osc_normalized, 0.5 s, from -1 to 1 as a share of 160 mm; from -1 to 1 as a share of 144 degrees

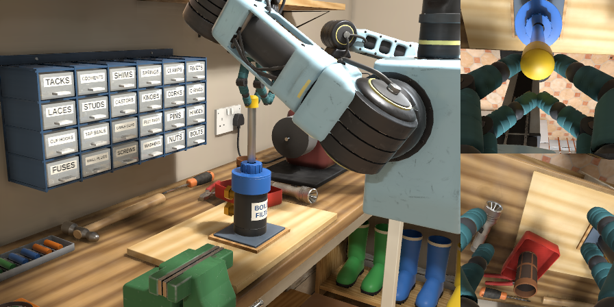R 351 -304 238, 0 0 -100, -30 95 0, 85, tips 19 -50 131, 19 50 131, -19 51 131, -19 -51 131. L 413 -66 329, 0 0 -100, 5 -100 0, 22, tips 19 19 131, 19 -19 131, -19 -6 127, -19 6 127. Base. Camera -144 830 474, 56 -79 -24, -82 -58 1

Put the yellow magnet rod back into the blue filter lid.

[0.000, 0.000, 0.000, 0.000, 0.000, 0.000, -0.51, 0.000, 0.000, 0.000, 0.000, 0.000, 0.000, 0.000, 0.000, 0.000, 0.000, 0.000, 0.000, -0.004, -0.001, -0.053, 0.000, 0.000, 0.000, 0.88, 0.000, 0.000, 0.000, 0.000, 0.000, 0.000, 0.000, 0.000, 0.000, 0.000, 0.000, 0.000, 0.000, 0.000, 0.000]
